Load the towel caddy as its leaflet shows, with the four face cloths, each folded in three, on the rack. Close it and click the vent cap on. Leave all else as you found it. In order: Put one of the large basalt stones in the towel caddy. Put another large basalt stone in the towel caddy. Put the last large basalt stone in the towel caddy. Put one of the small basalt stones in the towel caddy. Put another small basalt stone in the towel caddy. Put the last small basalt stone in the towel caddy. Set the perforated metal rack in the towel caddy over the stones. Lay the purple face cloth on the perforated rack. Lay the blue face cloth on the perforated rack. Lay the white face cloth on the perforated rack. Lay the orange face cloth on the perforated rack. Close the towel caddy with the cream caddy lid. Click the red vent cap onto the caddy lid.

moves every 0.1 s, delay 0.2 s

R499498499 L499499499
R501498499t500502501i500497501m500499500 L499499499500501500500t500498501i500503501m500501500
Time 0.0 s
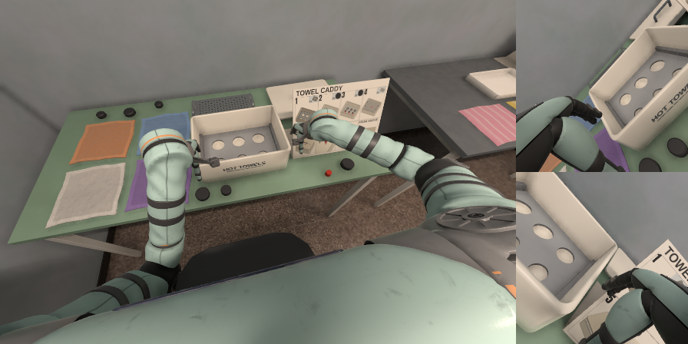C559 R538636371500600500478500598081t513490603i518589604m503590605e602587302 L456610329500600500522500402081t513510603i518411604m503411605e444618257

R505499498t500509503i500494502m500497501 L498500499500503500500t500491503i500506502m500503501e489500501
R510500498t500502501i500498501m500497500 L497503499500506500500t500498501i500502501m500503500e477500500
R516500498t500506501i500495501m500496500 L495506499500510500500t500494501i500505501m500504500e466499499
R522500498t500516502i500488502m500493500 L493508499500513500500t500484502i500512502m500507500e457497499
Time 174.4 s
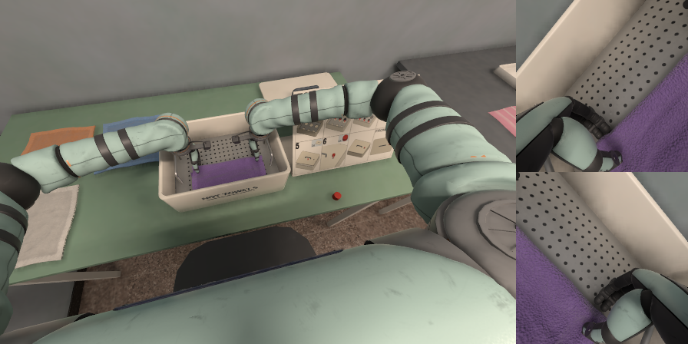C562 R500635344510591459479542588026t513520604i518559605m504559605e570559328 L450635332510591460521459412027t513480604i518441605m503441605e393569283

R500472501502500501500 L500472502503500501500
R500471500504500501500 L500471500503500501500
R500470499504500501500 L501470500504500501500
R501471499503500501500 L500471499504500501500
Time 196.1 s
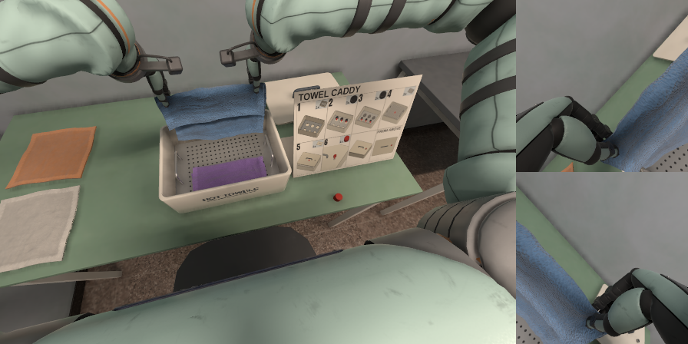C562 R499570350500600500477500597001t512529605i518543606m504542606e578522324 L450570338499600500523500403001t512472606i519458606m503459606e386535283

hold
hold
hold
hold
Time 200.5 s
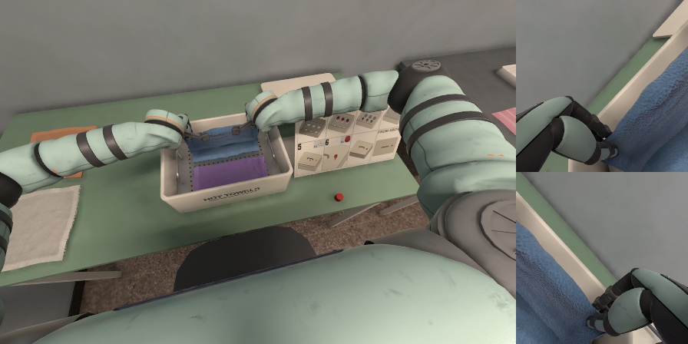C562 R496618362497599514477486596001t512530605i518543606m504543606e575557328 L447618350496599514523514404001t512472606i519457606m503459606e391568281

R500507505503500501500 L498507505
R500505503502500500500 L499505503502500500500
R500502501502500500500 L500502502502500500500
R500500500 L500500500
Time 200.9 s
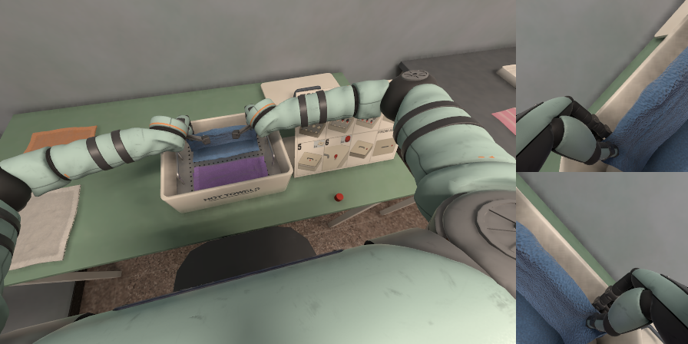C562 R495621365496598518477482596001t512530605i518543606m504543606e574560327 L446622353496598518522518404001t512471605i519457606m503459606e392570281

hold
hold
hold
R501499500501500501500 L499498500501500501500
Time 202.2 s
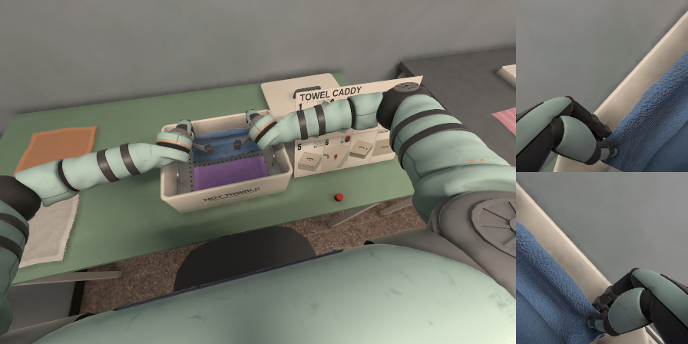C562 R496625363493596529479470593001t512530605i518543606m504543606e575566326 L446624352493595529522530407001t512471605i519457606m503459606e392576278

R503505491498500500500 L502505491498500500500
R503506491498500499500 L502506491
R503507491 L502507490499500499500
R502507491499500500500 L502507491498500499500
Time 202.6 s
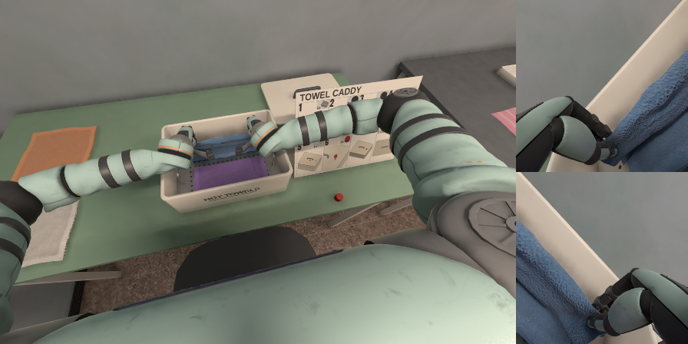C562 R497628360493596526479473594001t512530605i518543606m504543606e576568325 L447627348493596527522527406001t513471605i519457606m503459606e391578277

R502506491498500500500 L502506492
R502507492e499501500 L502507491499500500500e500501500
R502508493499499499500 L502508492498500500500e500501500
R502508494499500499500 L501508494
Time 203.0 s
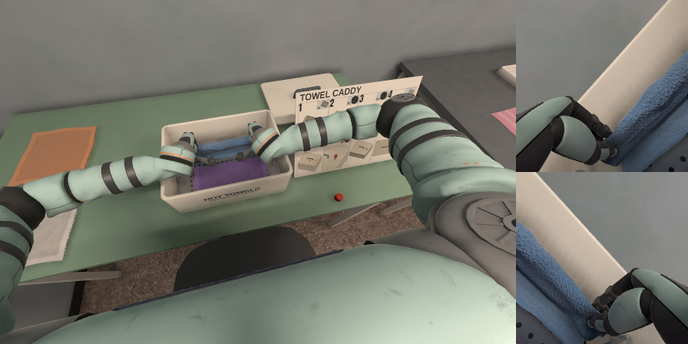C562 R498631356494597524479475595001t512530605i518543606m504543606e576570324 L448631345494597525522525406001t512471605i519457606m503459606e391579276

R502507494498500500500 L501508495499500500500
R501506495 L501506495
R501504497 L500504496499500500500
R501502498 L500502498
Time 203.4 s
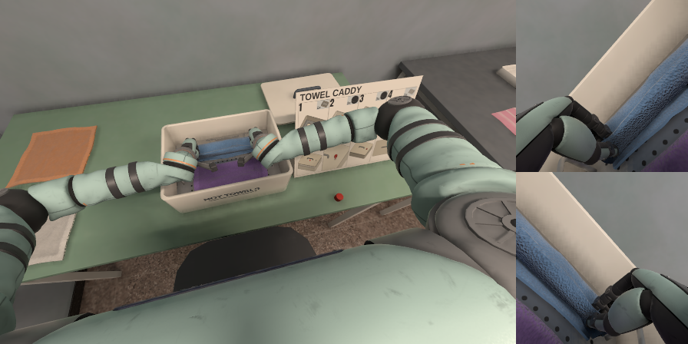C562 R499635353494597522479477595001t512530605i518543606m504543606e576571323 L449635342495597523522523405001t512471605i519457606m503459606e392581275

hold
L500499499
hold
hold
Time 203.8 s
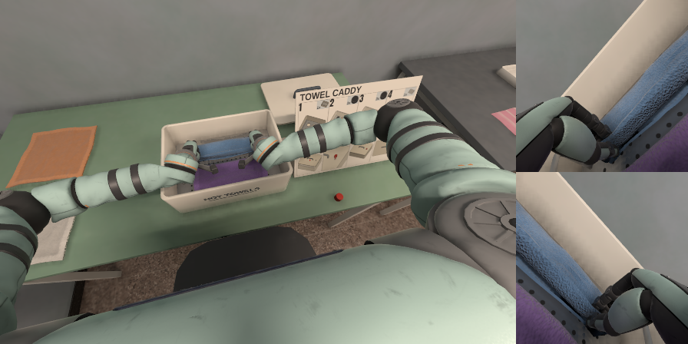C562 R499636353494597522478477595001t512530605i518543606m504543606e576572323 L449636342495597522522522405001t512471605i519457606m503459606e392582275

R501499499500500499500 L500499498
R501500498 L500500498
R501501498 L500501498
R501501498 L501501497
hold
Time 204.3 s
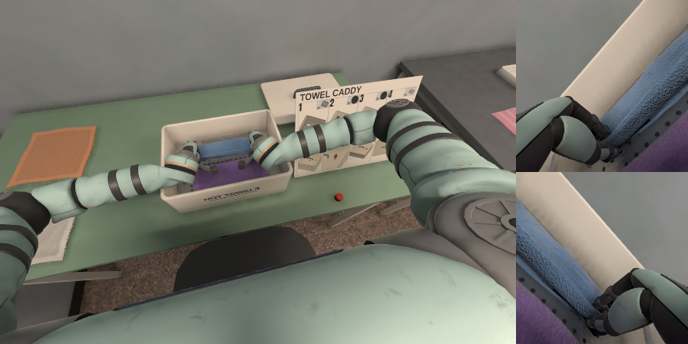C562 R499637353495597522478478595001t512530605i518543606m504543606e576572323 L449637341495597522522522405001t513471605i519457606m503459606e392582274

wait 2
Rt503527488i498483492m500491495 Lt503472487i497518491m501507495
Rt502513494i499496497m500501498 Lt502486494i499504498m501498498
Rt501497499i500510500m500512500 L500499499t500502499i499490500m500486501
Rt501490499i500515499m500515500 Lt500509499i499485500m501488500
Rt501488500i500515499m500515500 Lt500510500i499484499m501485500
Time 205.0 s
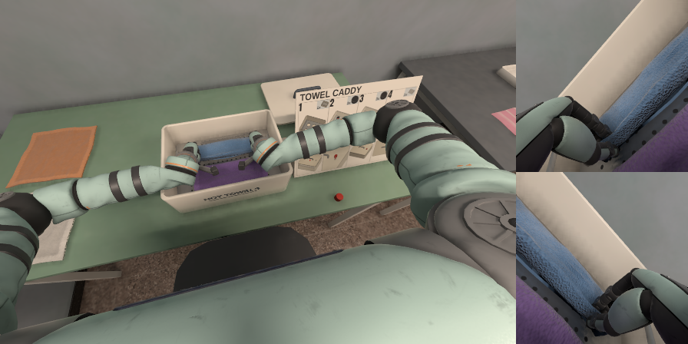C562 R499637353495597522478478595002t512530605i518545606m503544605e576572323 L449637341495597522522522405002t512471605i518456606m503456605e392582274

Rm500508499 Lm501491499
Rt500496500i500503500m500503500 Lt500503500i500496500m500496500
Rt500499500
Rt500501500m500499500 Li500501500
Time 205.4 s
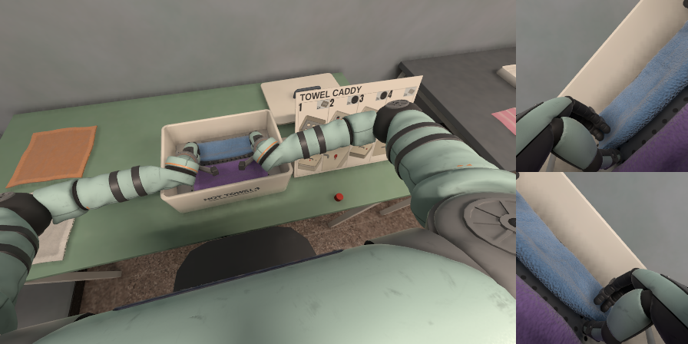C562 R499637353495597522478478595027t513520604i518560605m503559605e576572323 L449637341495597522522522405027t512480605i517440605m504441605e392582274

Rm500499500
hold
Rt500505500i500498500m500499500
Rt500509498i500495499m500497499
hold
Rt500504499
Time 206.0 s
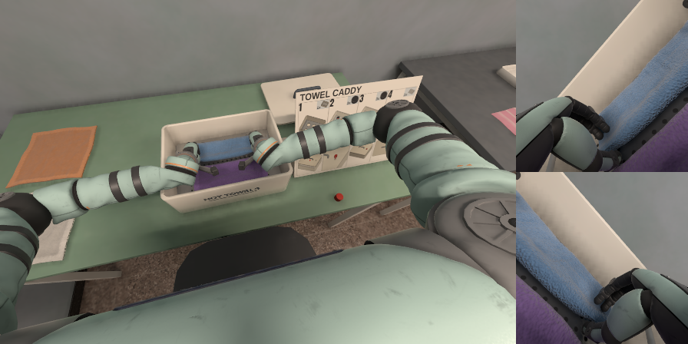C562 R499637353495597522478478595021t513524604i518557605m503558605e576572323 L449637341495597522522522405026t512480604i517441605m503441605e392582274

Rt500499500i500500501m500499500
Rt500497501i500502501
hold
Rt500498501
Rm500500501
R500497499t500499501 L500497499
R501494498499500500500 L500495499500500499500
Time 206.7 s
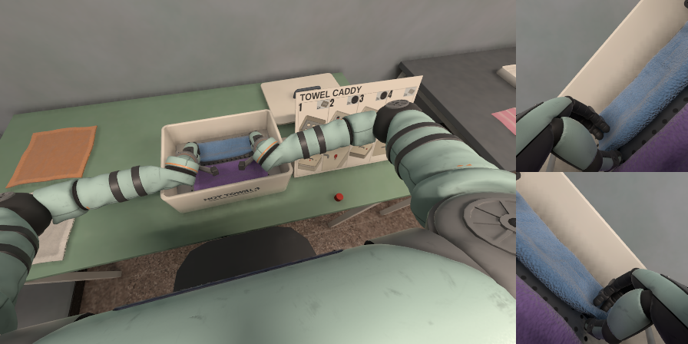C562 R499637353495597522478478595019t513525604i518556605m503556605e576572323 L449637341495597522522522405026t512480604i517441605m503441605e392582274

R501490497 L501490498
R500486497499500499500i500499500m500499500 L501486497499500500500
R501483496498500499500t500496500i500502500m500503500 L501483496497500500500e496489504
R501480496497500500500 L501480496497500499500
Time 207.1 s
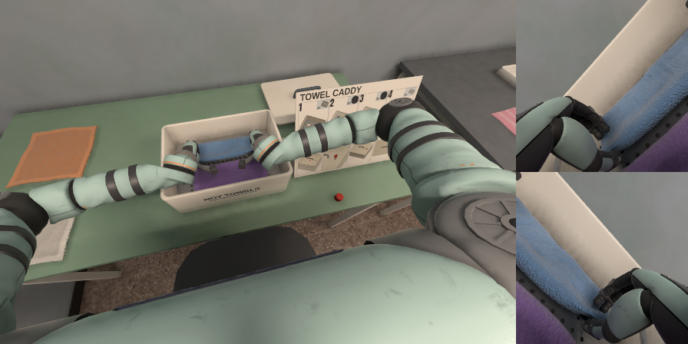C562 R499634352496598520478479595019t513524605i518556605m503556605e577571324 L449634340495598521522522405026t512480604i517441605m503441605e391581274

R501479497496500499500e502483505 L501479497497500499500
R500479497496500499500e500482506 L501479497496500499500
R500479497496500499500 L501479497495500499500
R501479497495500499500 L500479497495500499500
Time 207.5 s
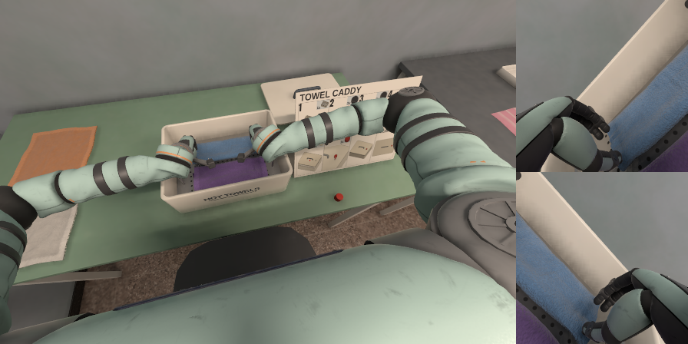C562 R499625350497599515478484596026t513520605i518558605m503559605e578564326 L450625339497599516522516404026t512480604i517441605m503441605e389576276

R501479497495500499500 L500478497496500499500
R501479498495500498500 L501479497495500499500
R500478498496500498500 L501479497495500499500
R500479497496500499500 L501479497496500499500
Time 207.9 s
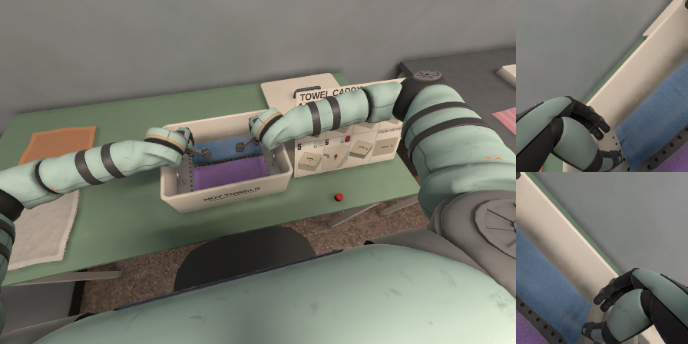C562 R500617349499600508477492597026t513520605i518558605m503559605e579557327 L450616338499600508522508403026t512480604i517441605m503441605e388571278

R501481497496500499500 L501481498496500499500e499484506
R501483498496500499500 L500484497496500499500
R500487498497500500500 L500487498497500500500
R500492498498500500500 L501491499
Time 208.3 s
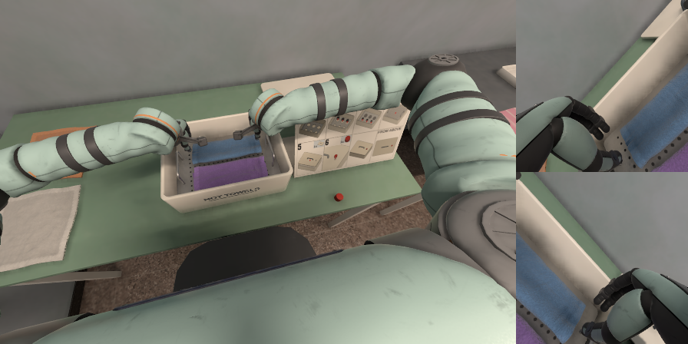C562 R500609348500600501477499597026t513520605i518558605m503559605e579551328 L450609337500600502523502403026t512480604i517441605m503441605e387564280

R500496499 L501495499499500500500
hold
R500498499
hold
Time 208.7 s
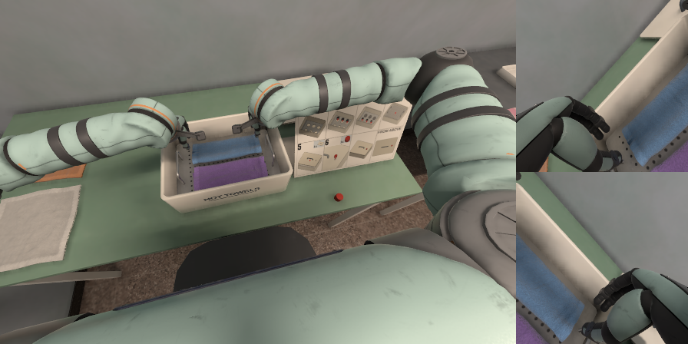C562 R500607348500600500477500597026t513520605i518558605m503559605e579550328 L450607337500600500522500403026t512480604i517441605m503441605e388563280

hold
B500503501
B501510503
B501519506
B502528508
B502536511
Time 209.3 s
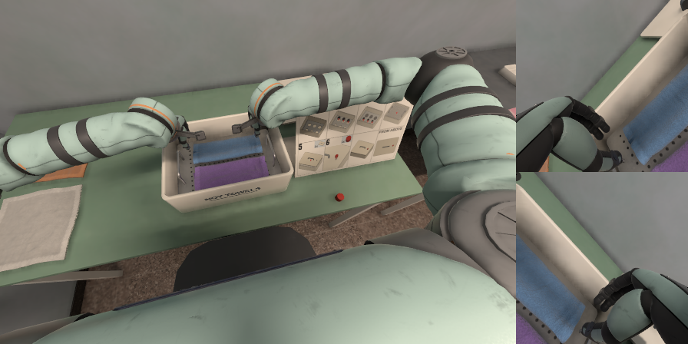C562 R499607348500600500477500597026t513520605i518558605m503559605e575550327 L449607337499600500522500403026t512480604i517441605m503441605e384563280

R496498498 B502543513
B503549515
L500498498 B503555516
B503560518
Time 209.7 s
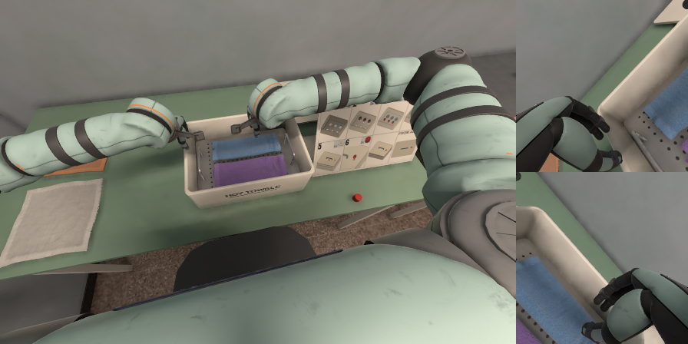C562 R499607348500600500477500597026t513520605i518558605m503559605e575549328 L450607336500600500522500403026t512480604i517441605m503441605e384563279

B503563519
B503566520
B503567520
B504568520
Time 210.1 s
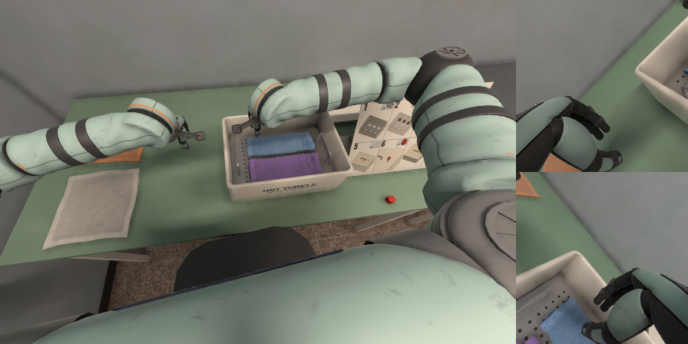C562 R500607348500600500477500597026t513520605i518558605m503559605e574549327 L450607336500600500522500403026t512480604i517441605m503441605e383562279

B504567520
B503565520
B503562519
B503558518
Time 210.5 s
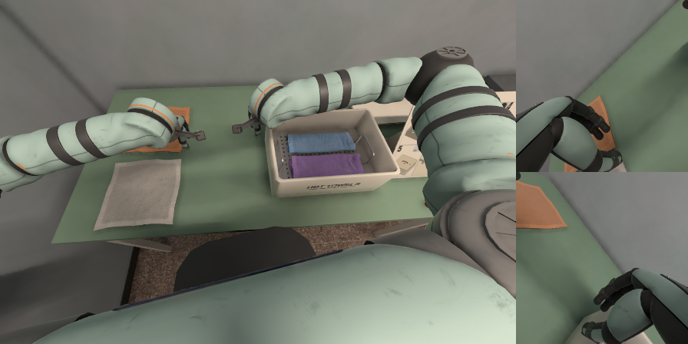C562 R500607348500600500477500597026t513520605i518558605m503559605e575549327 L450607336500600500522500403026t512480604i517441605m503441605e384562279

B503553516
B502547514
B502541512
B502534510
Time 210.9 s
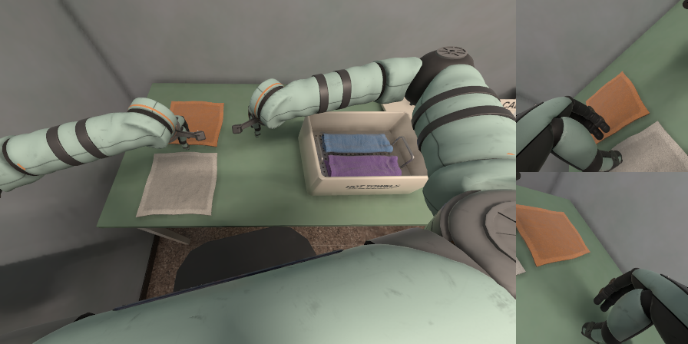C562 R500607348501600500477500597026t513520605i518558605m503559605e577549328 L450607336500600500522500403026t512480604i517441605m503441605e386562280

B502526508
B501517506
B500508503
hold
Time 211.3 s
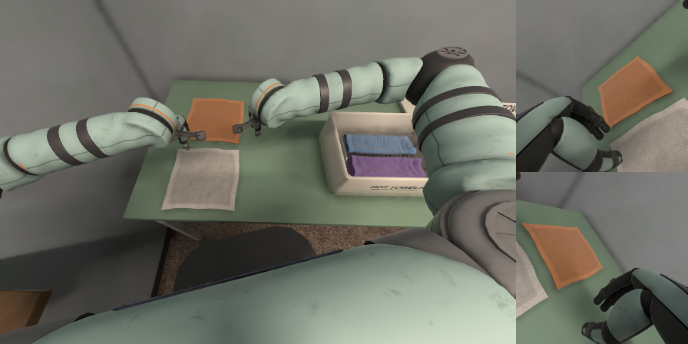C562 R500607348501600500477500597026t513520605i518558605m503559605e580550328 L451607337500600500522500403026t512480604i517441605m503441605e389563281

hold
hold
hold
hold
